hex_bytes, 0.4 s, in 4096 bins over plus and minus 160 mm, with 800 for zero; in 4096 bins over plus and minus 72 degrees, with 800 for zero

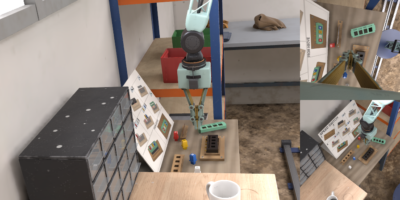R 115 714 1392, 0 100 0, 98 0 -19, 0. Camera 804, -4 39 92, 99 10 0

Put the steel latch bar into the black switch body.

8D573485B8038047FFE55
